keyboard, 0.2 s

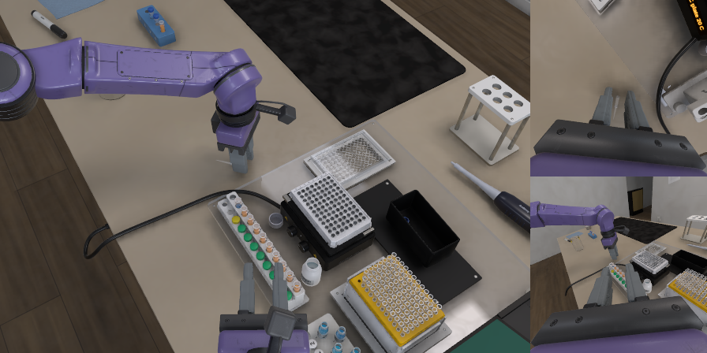R -7 593 293, -1 26 97, 100 0 1, 26. L -49 783 634, 4 100 -1, -30 0 -95, 24. Camera 806, -1 80 60, 100 1 0

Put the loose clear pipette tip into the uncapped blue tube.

L> d1
